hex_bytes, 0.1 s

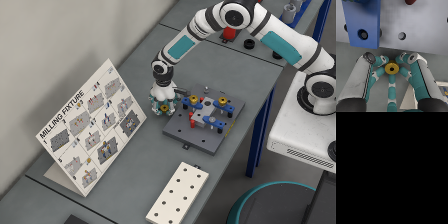R -49 1475 1286, -1 100 0, -97 -1 -24, 38, tips 0 -27 146, 26 -9 147, 16 22 146, -16 22 146, -25 -8 147. Base. Camera 1497, -2 76 65, 100 2 0

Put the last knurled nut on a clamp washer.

800800800800800800CDE80081F8017D48158017EC7DB8028127E0801818809801800800800
